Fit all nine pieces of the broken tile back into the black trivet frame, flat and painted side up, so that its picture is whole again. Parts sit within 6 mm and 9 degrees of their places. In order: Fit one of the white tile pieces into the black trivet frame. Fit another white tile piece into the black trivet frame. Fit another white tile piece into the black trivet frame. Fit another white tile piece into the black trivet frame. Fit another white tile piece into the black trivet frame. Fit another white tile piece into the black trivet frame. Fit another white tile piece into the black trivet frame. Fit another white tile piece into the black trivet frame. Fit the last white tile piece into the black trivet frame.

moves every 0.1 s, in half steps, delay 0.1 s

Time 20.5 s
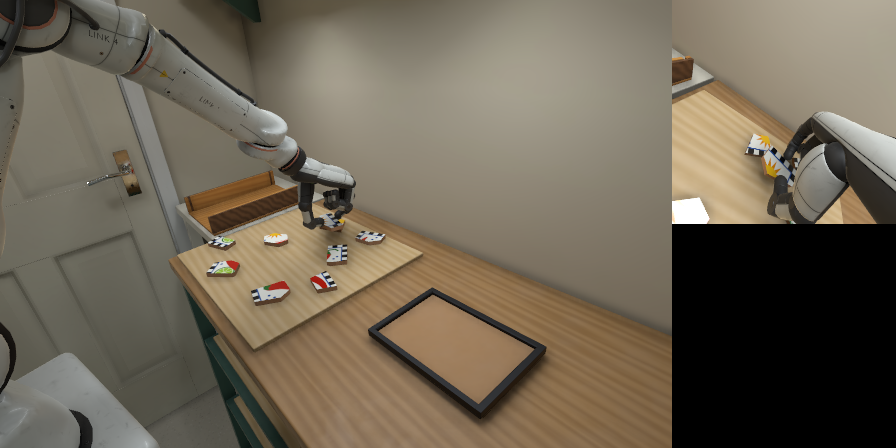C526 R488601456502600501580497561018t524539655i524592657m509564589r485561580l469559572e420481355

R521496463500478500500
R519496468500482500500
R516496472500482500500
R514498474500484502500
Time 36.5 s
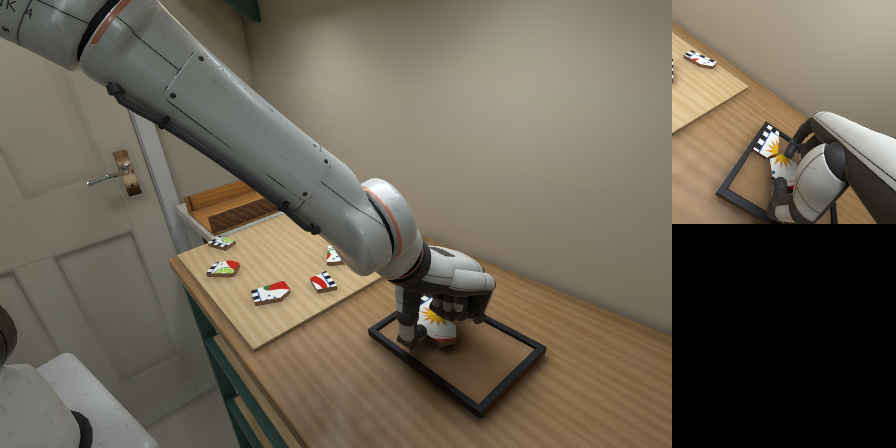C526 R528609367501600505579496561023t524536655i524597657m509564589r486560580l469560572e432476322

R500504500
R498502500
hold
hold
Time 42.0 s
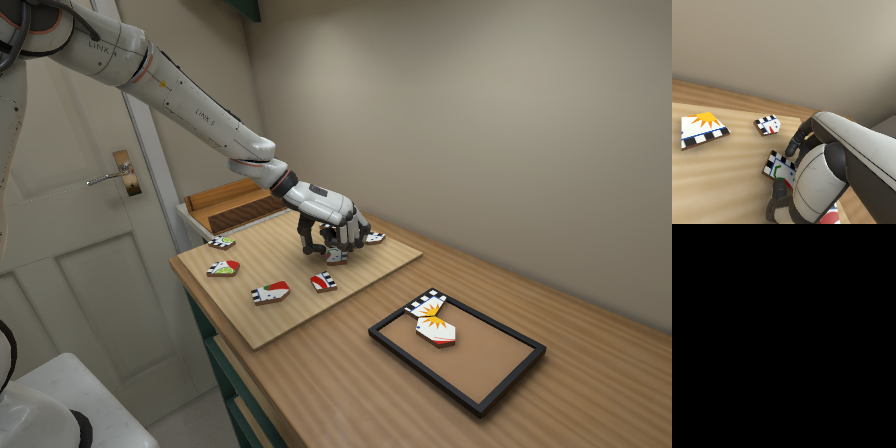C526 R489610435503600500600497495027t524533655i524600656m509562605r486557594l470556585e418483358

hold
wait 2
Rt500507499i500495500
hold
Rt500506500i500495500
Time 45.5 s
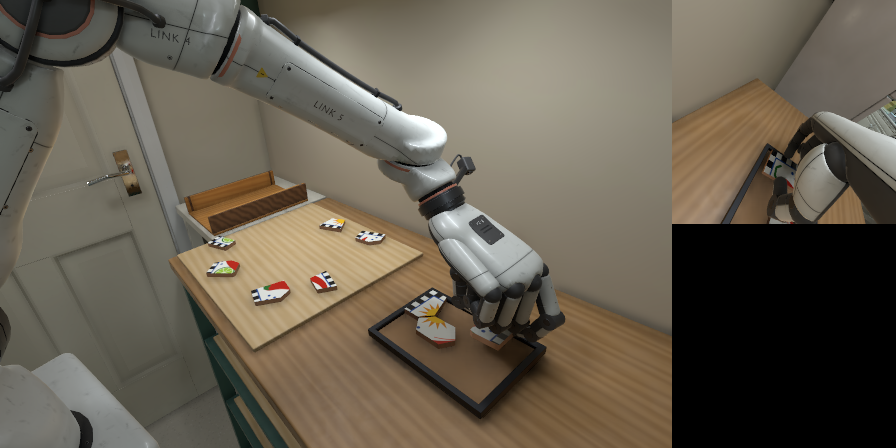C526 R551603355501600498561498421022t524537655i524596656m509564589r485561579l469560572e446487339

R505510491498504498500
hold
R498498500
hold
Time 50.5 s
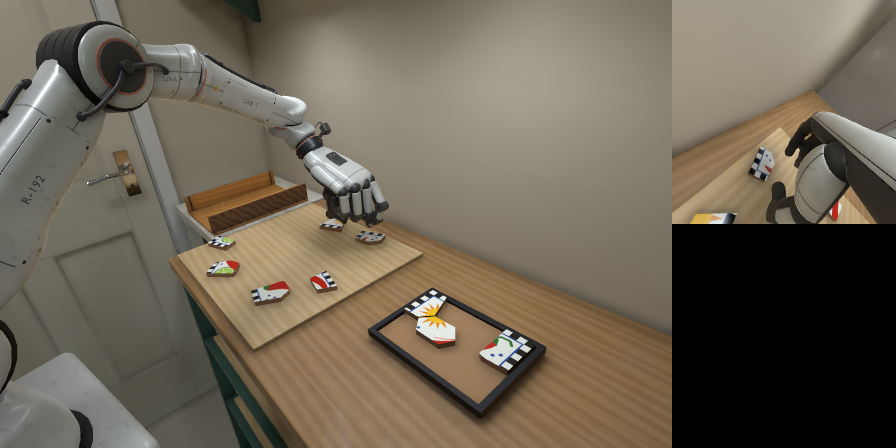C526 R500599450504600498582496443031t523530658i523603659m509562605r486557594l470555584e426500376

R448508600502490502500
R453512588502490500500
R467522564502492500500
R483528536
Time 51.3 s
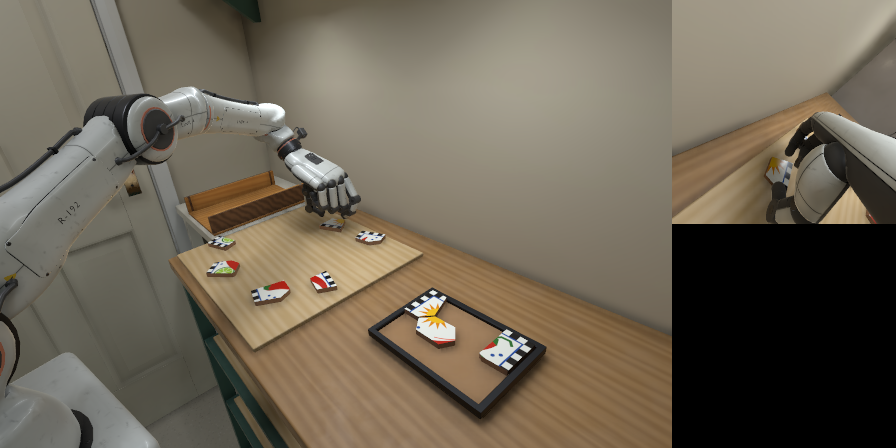C526 R487605475503600498587496450031t523530658i523603659m509562605r486557594l470555584e422522392

hold
hold
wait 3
R501498496
R503498494
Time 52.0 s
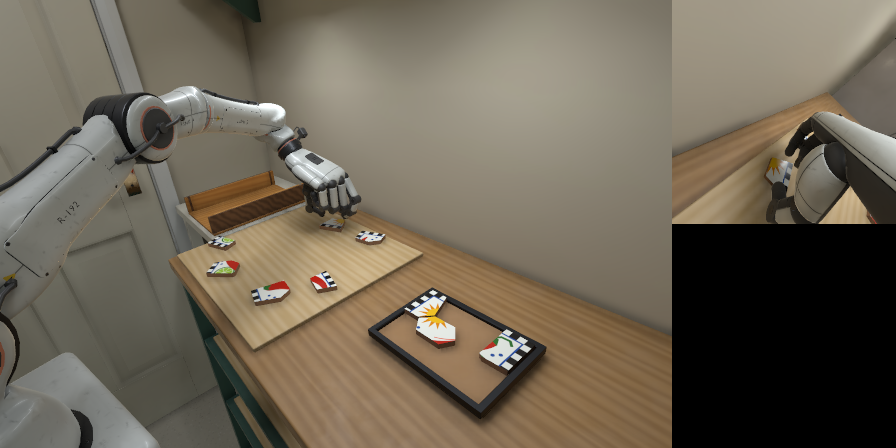C526 R487605475503600498587497450031t523530658i523603659m509562605r486557594l470555584e422522392

hold
hold
hold
R500506498500498500500
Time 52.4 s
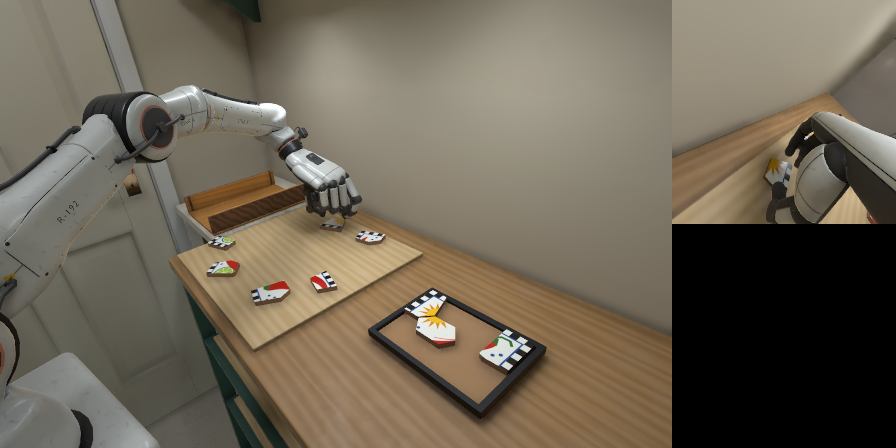C526 R488606475503600498587497450031t523530658i523603659m509562605r486557594l470555584e422521391

R502516498
R502522498
R502522498
R500514498
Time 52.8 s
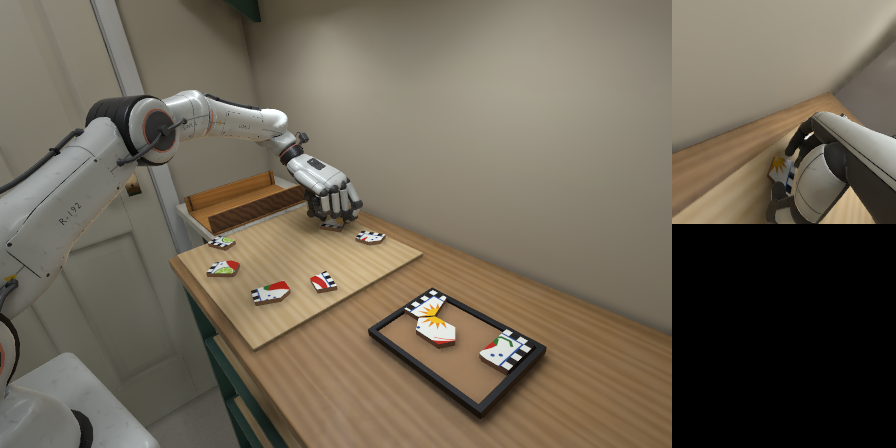C526 R488610475503600498587497451031t523530658i523603659m509562605r486557594l470555584e422523392

hold
hold
R501498496
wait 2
Rt500503497i500497497
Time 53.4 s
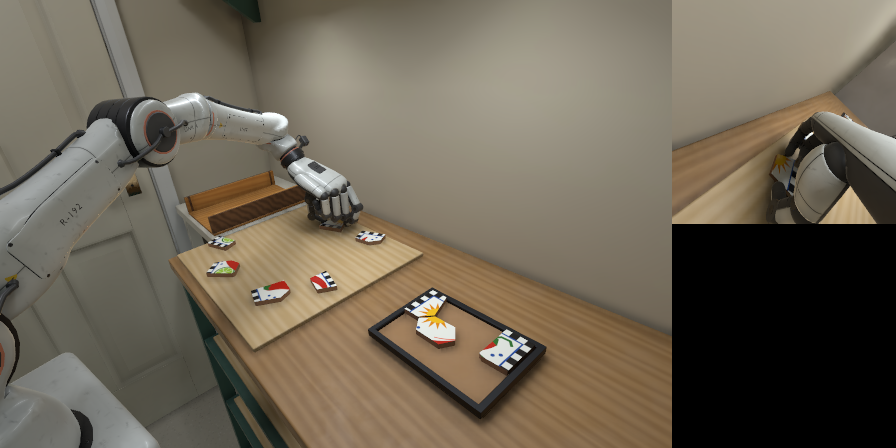C526 R488611475503600498587497451031t523530658i523603659m509562605r486557594l470555584e422523392

Rt501505497i501495497
hold
Ri500499499
Rt499499501i500498499
Rt499502501i500495499m500500496r500500497l500501497
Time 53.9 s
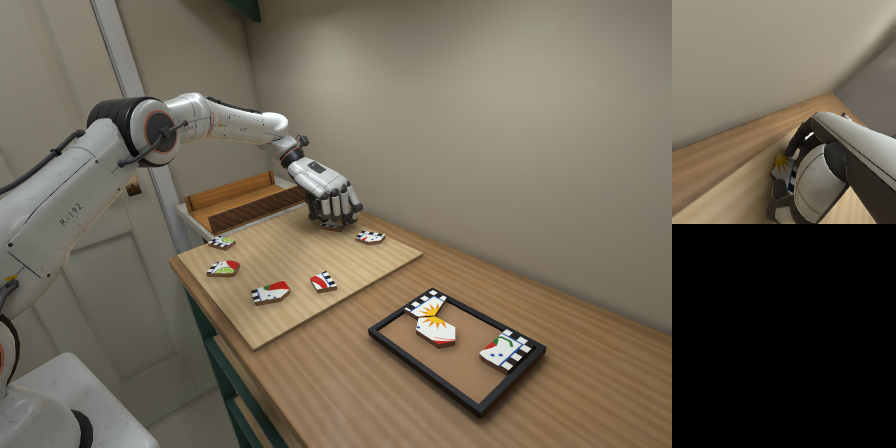C526 R488611475503600498587497451026t524533655i524600657m509562605r486557594l470555584e422523392

Rt500503500i501495498m500499495r500500496l501501496
Ri501495499m500500495r500500496
Rt501504498m500500495r500500496l501501496
Rm500500496r500500496
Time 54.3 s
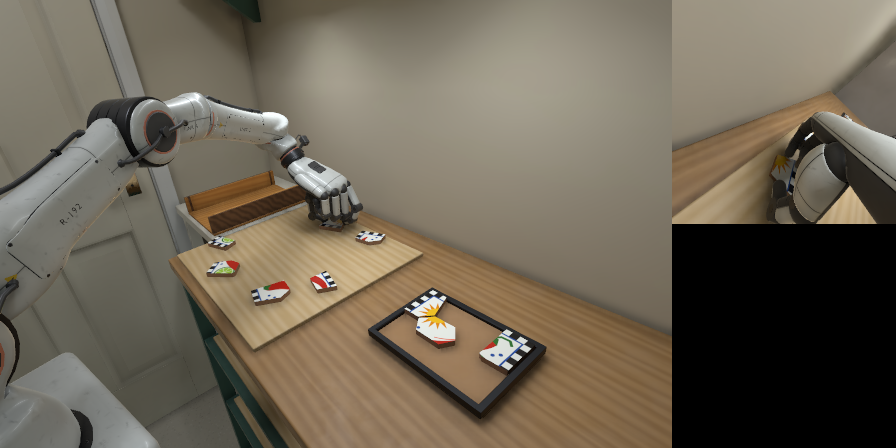C526 R488611475503600498587497451026t523532656i524599657m509562600r486557589l470556580e422523392

Rm500500496r500501496l500501497
R500496498m500500496r500501496l500501497
R501486496m500500496r500501496l500501497
R503472492502496500500m500500496r500501496l500501497
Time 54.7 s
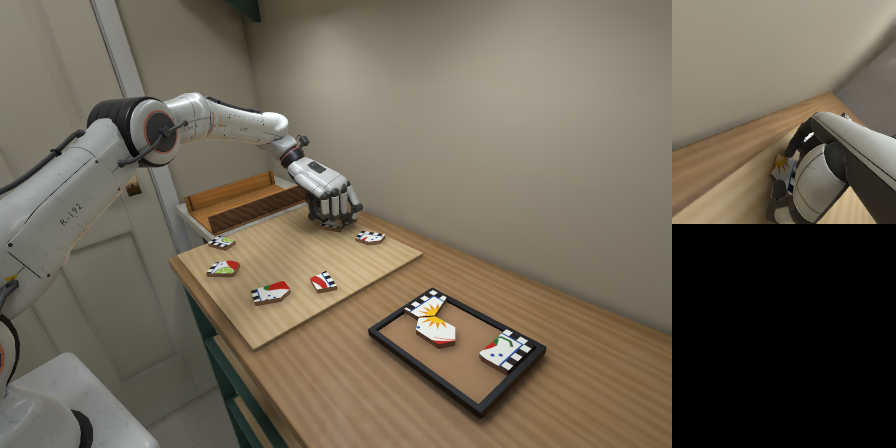C526 R488611475503600498587497451027t524532656i524598657m509562595r486558585l470558576e422523392

R512466475502484500500
R520468458500470500500m500502498r500502498l500501498
R523470449500464500500
R526476443500460500500m500502498r499502498
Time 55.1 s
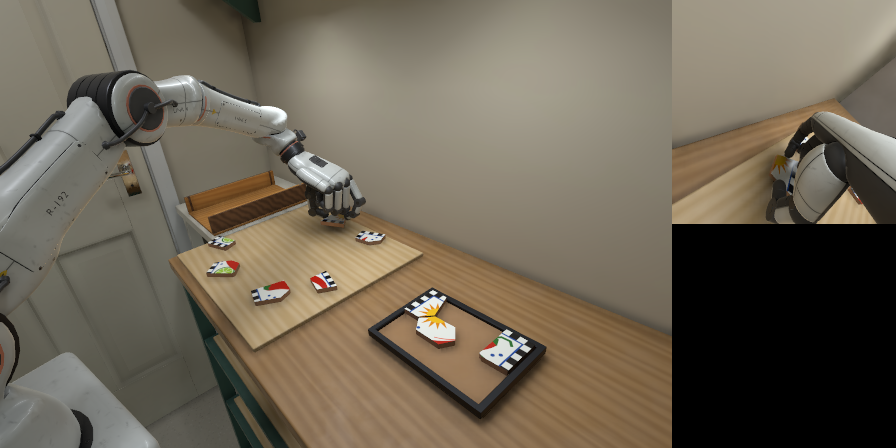C526 R490606471503600499592497461027t524532656i524598657m509562590r486559581l469559573e422511386

R531484436500454500500
R534488428500448500500
R537488420500442500500
R540492413500436500500
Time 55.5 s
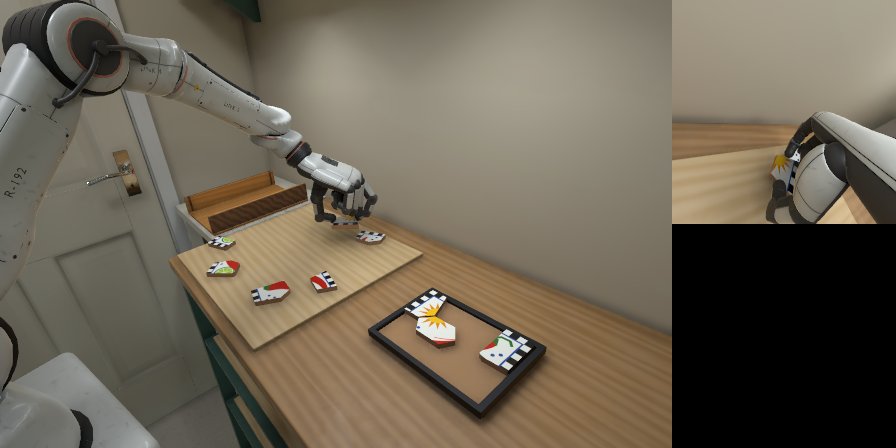C526 R497602458503600500600497496028t524532656i524598657m509564589r485561580l469560572e422492370

R540494413502436500500
R538494418502440500500
R531494434502452500500
R525496449502466500500
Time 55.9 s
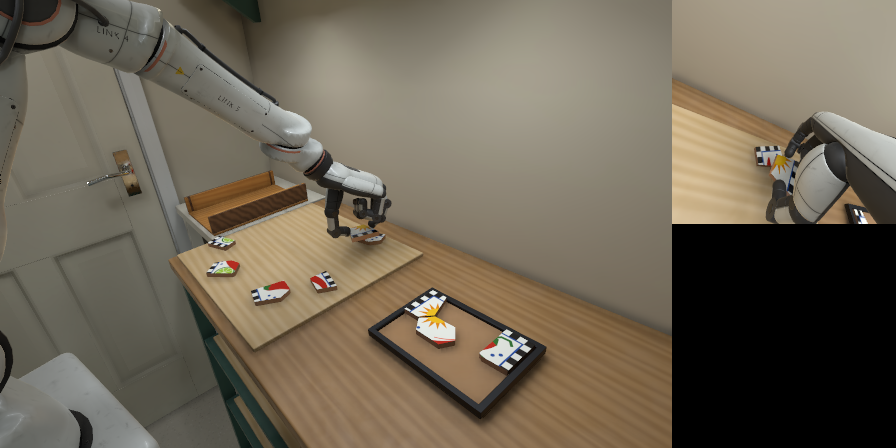C526 R505601440502600501591498542028t524532656i524598657m509564589r485561580l469560572e424481351

R521496463500474500500
R516496470500478500500
R514496474500482500500
R512498475500484500500
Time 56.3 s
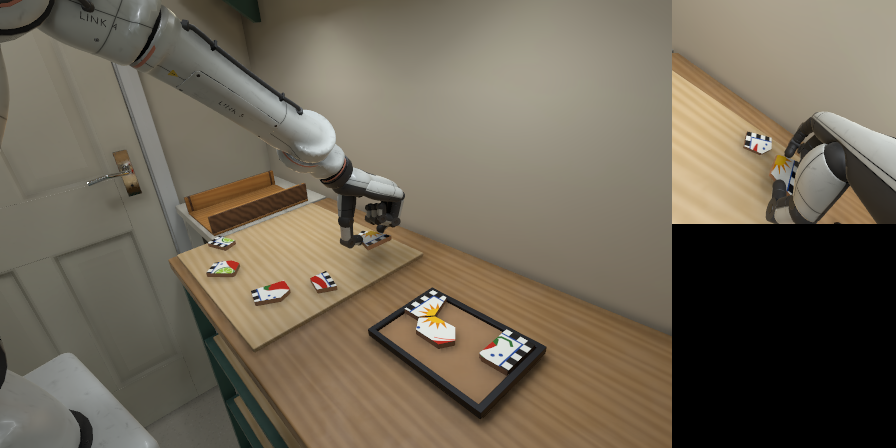C526 R510601431502600502579497561028t524532656i524598657m509564589r485561580l469560572e426479344

R509498477500484500500
R509498477500484500500
R509498477500484500500
R512498475500484500500
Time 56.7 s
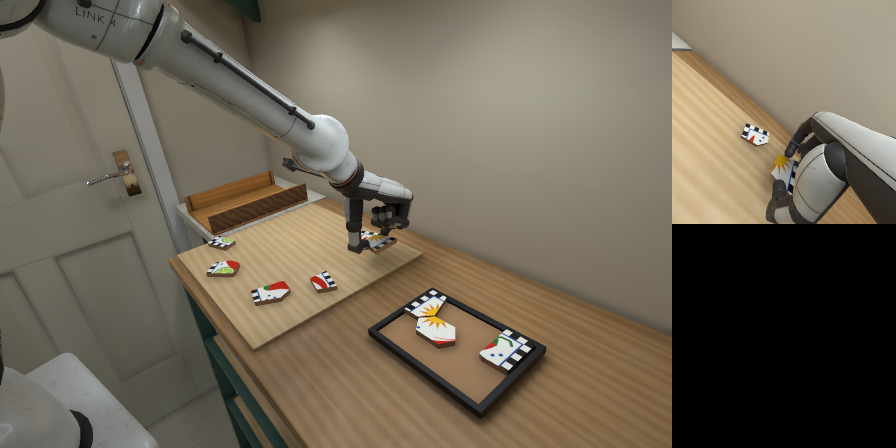C526 R512601426502600502570497571028t524532656i524598657m509564589r485561580l469560572e428478341

R512498473500480500500
R512498471502478500500
R517498464502472500500
R520498456500466500500
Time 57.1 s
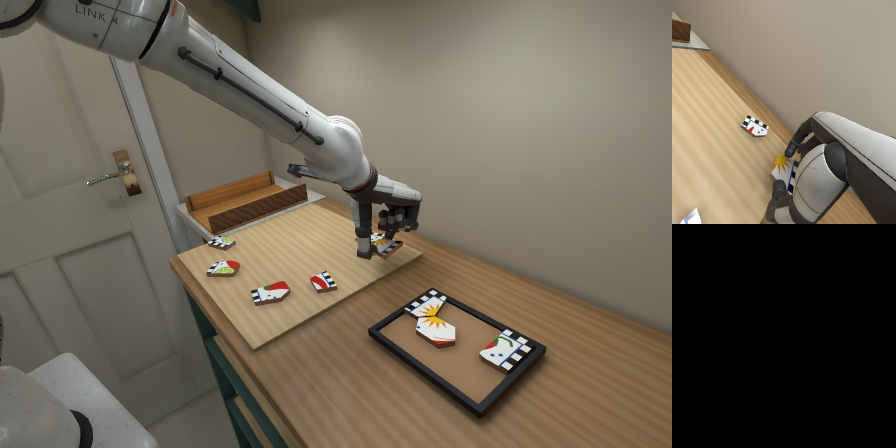C526 R515601421502600503558497581028t524532656i524598657m509564589r485561580l469560572e431478338

R525498449500460500500
R531500434500450502500
R537500420500440502500
R541500411500434502500
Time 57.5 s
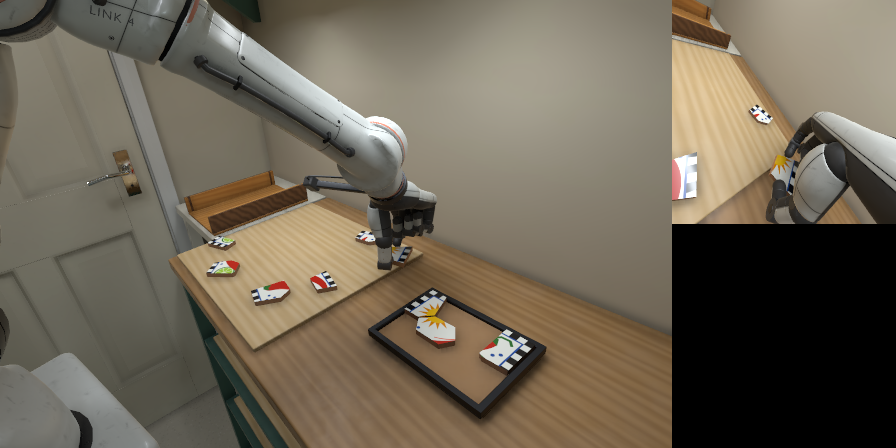C526 R520601411501600503534497594028t524532656i524598657m509564589r485561580l469560572e437480335

R543502407500430502500
R544504405500430502500
R541506407498432502500
R539508410496436501500
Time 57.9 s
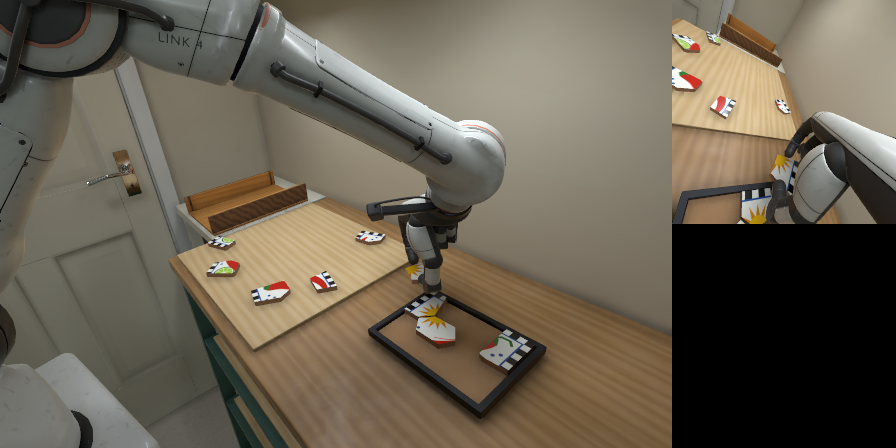C526 R530601392500600505484495599028t524532656i524598657m509564589r485561580l469560572e452490331

R535510422495442503500
R527516439495454503500
R516524456495468503500
R505518477496482501500
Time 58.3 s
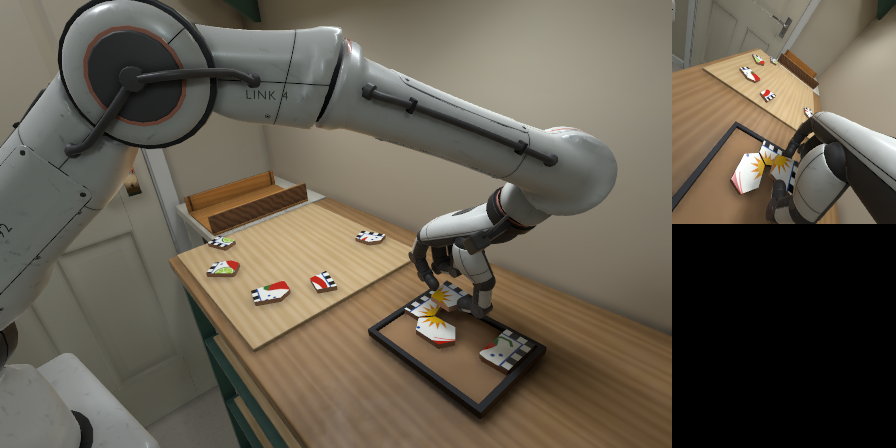C526 R537603376499600505445495583028t524532656i524598657m509564589r485561580l469560572e466504329

R501508490
hold
hold
hold
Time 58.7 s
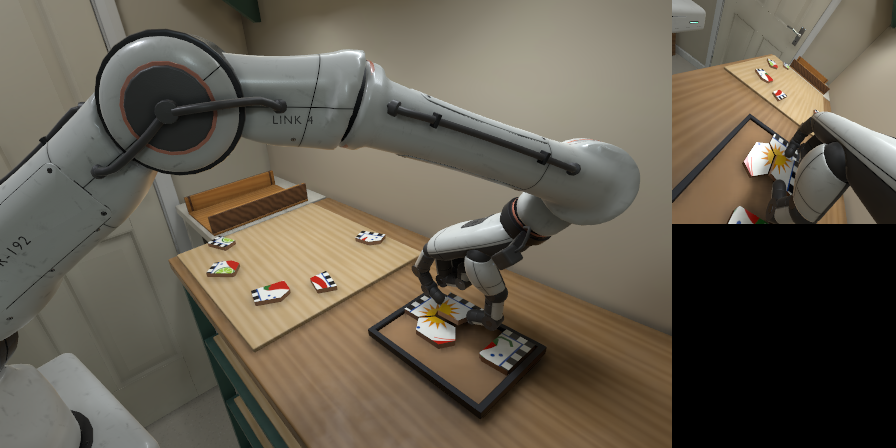C526 R539606373498600504438496578028t524532656i524598657m509564589r485561580l469560572e469508329

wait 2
R496498501
hold
R496498501
hold
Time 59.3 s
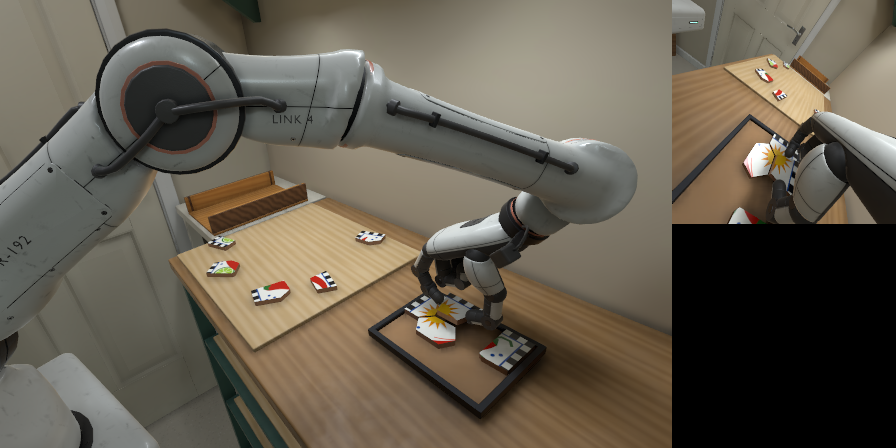C526 R538606373498600503438496579028t524532656i524598657m509564589r485561580l469560572e469508329

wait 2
R498498500
R498502502502498500500
R497506504
R498508502
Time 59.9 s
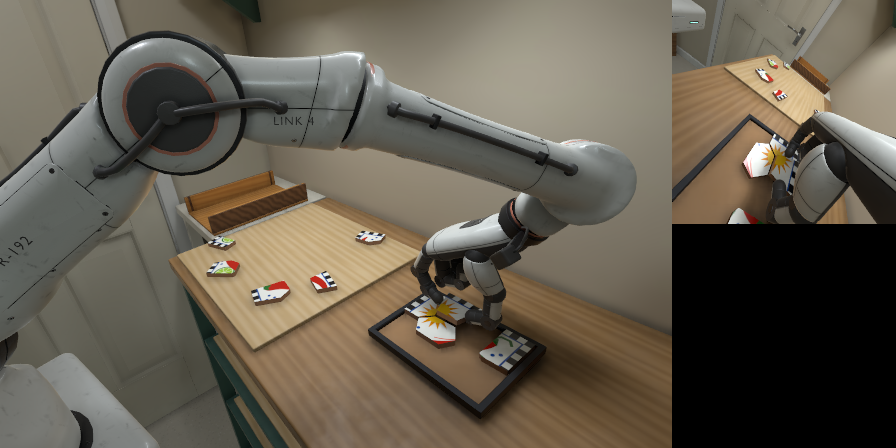C526 R538607374497600504438495578028t524532656i524598657m509564589r485561580l469560572e469508329

R498506502
R497508504
R495506503
hold
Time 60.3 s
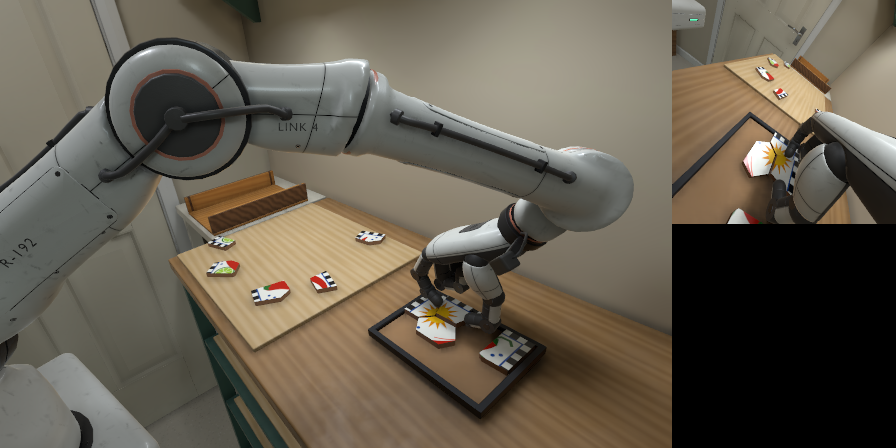C526 R538609375497600504438495578028t524532656i524598657m509564589r485561580l469560572e470509329

hold
R498498500
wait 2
Ri500497499
R498496500t500502500i500499500
R498494500t500500501i500501500
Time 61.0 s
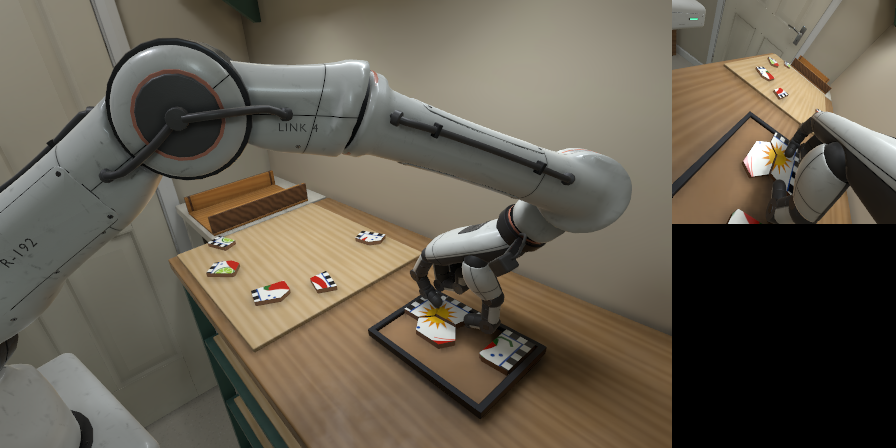C526 R538609375497600504438495578028t524532656i524598657m509564589r485561580l469560572e470509330

R496492499t499499501
R496484501t499498503
R495474507500504500500t500499500i500503500m500498507r500500504l501497504
R483464538500518500500t500501497m500497510r500498505l500498504
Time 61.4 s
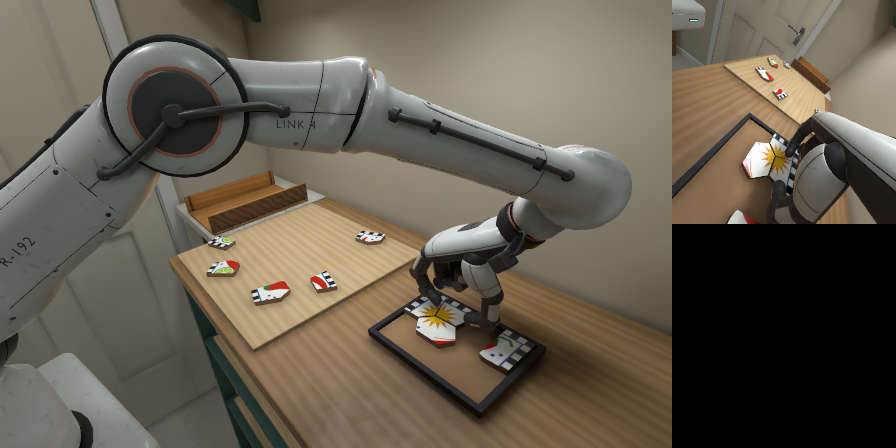C526 R538607375497600504438495578029t523531658i524599657m509564589r485561580l469559572e469508330

R470464571498534500500m500498512r500497510l501498508
R458474595498546498500t500500498m500500509r500499506l501499504
R455486603500552498500r500500505
R453492608502554498500m499500503r500500503l500500502
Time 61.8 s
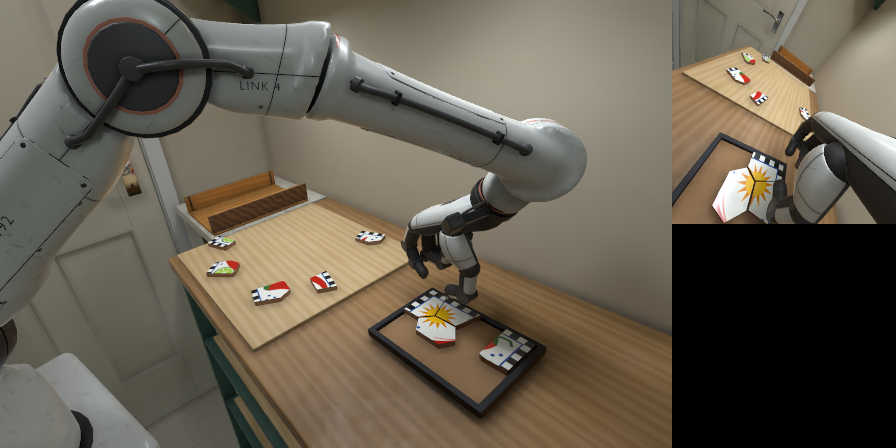C526 R533601388498600503456497590028t523532655i524602657m509561602r486558589l469556580e461499332

R455494607502554498500r500500503
R455494609502554498500m500500501r500500503l500500502
R455496605503554496500r500499502l501500502
R453498607503554496500l501500502
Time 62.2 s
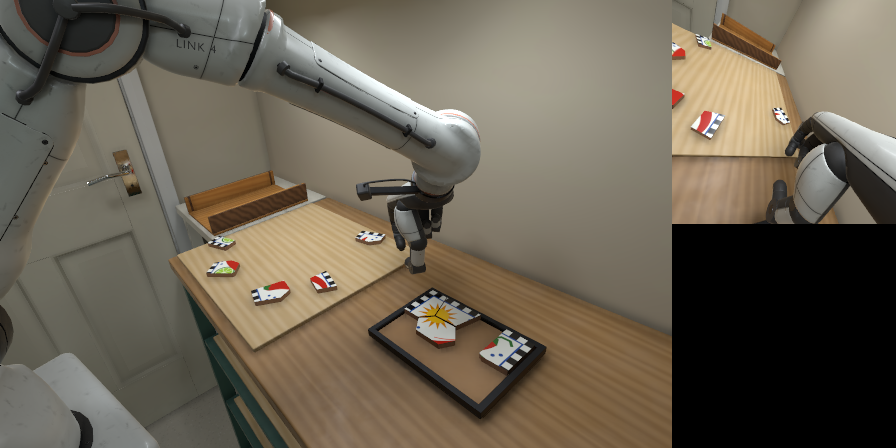C526 R523600411498600502495498600029t523532654i524602657m509561605r486558592l469556582e448489338

R453498607503554496500
R461498591503544496500l501499501
R467500576503536496500
R471502567503534496500
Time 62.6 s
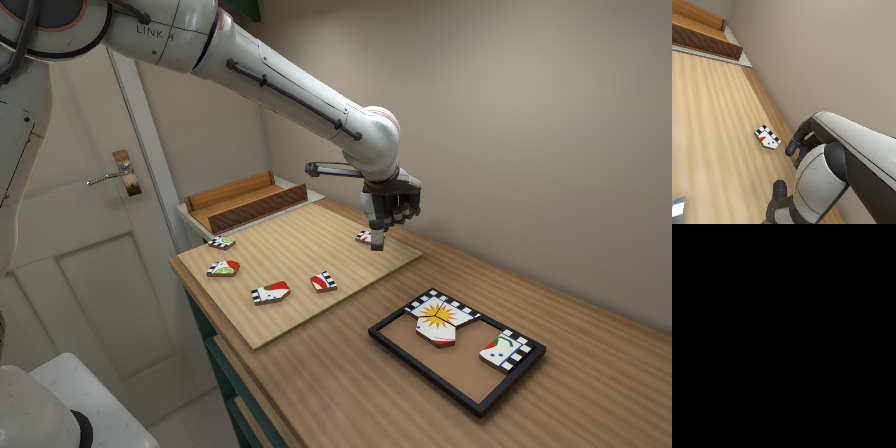C526 R514601434500600502535498593029t523532654i524602657m509562605r486557594l470556584e436484346

R474504557503530496500
R479504550503524496500
R482508542500520498500
R485512534500516498500
